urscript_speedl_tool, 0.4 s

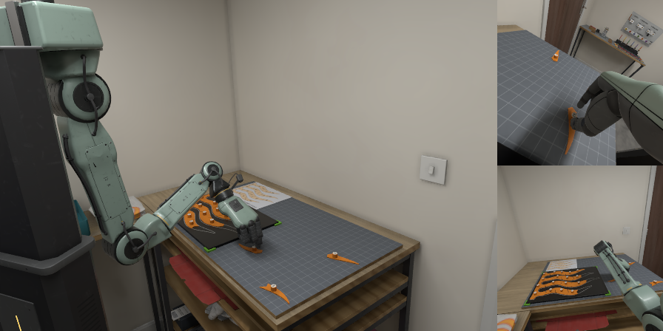R -26 576 1027, 16 98 9, 59 -3 -81, 14, tips 19 33 148, 20 79 150, 8 52 89, -13 49 80. Base. Camera 628, -2 29 96, 100 7 0

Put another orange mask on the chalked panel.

speedl(in_tool([0.001, -0.002, 0.028, 0.00, 0.00, 0.00]), a=5)
rq_move(238)
set_thumb([0.001, 0.008, -0.001])
set_index([0.002, -0.009, -0.001])
set_middle([0.000, 0.000, 0.000])
set_ring([0.000, 0.000, 0.000])
set_base([0.000, 0.000, 0.000])
